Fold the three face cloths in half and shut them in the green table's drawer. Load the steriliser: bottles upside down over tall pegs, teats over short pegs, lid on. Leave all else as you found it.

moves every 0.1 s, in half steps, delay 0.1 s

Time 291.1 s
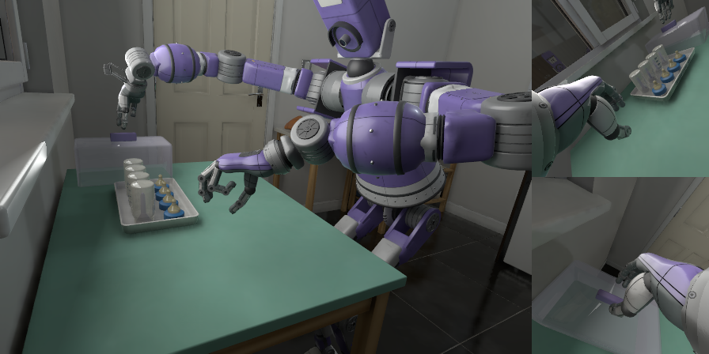C518 R384549508485599492453500588043t515518624i524576626m506576625r490540566e468498529 L481564396464593505592536487040t515480624i524425625m507426625r490460566e587514357

hold
hold
hold
R500512500500496500500i500499500
R500524500502494501500t500503500i500497500m500497500
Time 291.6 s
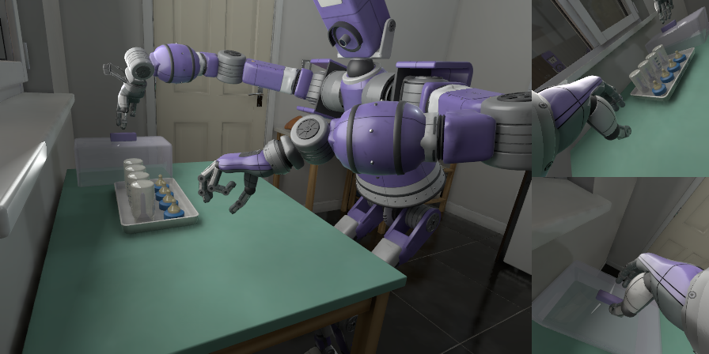C518 R384549508485599492453500588043t515518624i524576626m506576625r490540566e468498528 L481564396464593505592536487040t515480624i524425625m507426625r490460566e587514357

R500530500502494501500t500504500i499498500m500499500
R501530498500498500500t501511498i499495499m500495499r500500498
R503528499t500503500i500496500m500496500r500499500
R500524500t500506499i500496499m500497499r500500499
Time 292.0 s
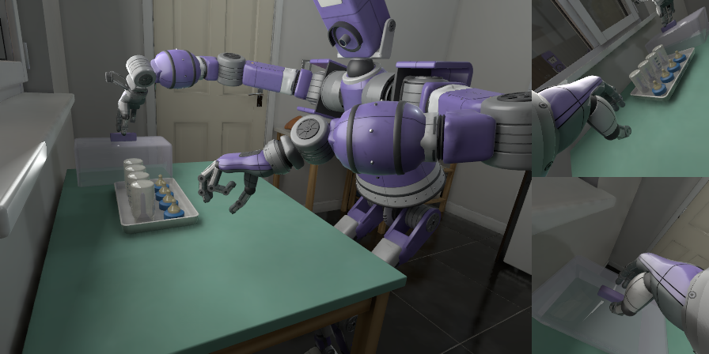C518 R384554508485599492450500587036t515522624i523573625m506574625r490540566e468500530 L481564396464593505592536487040t515480624i524425625m507426625r490460566e587514357

R499516502t499498501i500500501m500500501r500500501
R500508500t500503500i500498500m500498500
R500504500t501510498i499494499m500494499r500500498
Rt500501500i500498500m500499500r500500501
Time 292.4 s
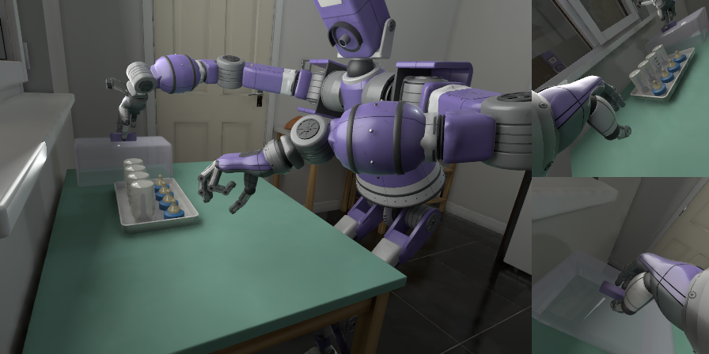C518 R384558508485599492450500587030t515525624i523570626m506571625r490540566e468502530 L481564396464593505592536487040t515480624i524425625m507426625r490460566e587514357

Rt500496501i500501501r500500501
Rt499497501i501500501m500499501
Rt500502501i500495500m500496501
Rt500505500i500493499m500495500
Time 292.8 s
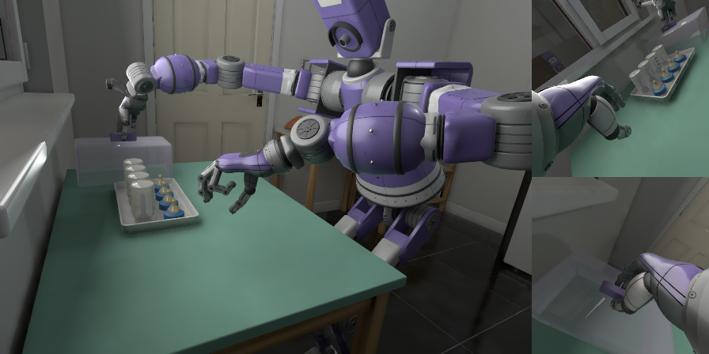C518 R384558508485599492450500587027t515526624i523568626m506569625r490540566e468502530 L481564396464593505592536487040t515480624i524425625m507426625r490460566e587514357

Rt500505500i500494500m500495500
Rt500505500i500495500m500494500
Rt500504500i500495500
Rt500499500i500500499m500495500
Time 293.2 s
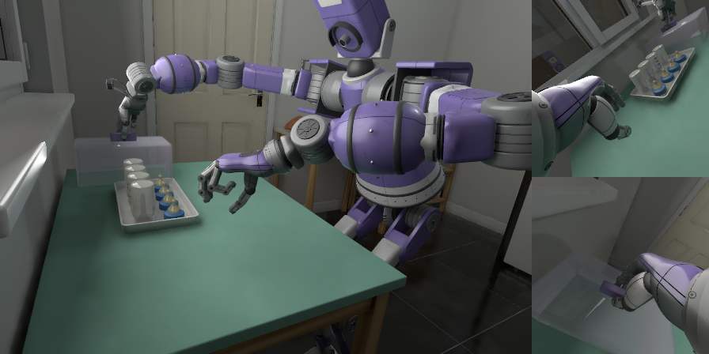C518 R384558508485599492450500587015t515532625i524561626m506562626r490540566e468502530 L481564396464593505592536487040t515480624i524425625m507426625r490460566e586514357

Rt500506498i499496498m500497498r500500499
Rt502518494i498490497m500492496r500500497
Rt503529488i498485495m499488493
Rt503530487i498484494m499486493r500500497
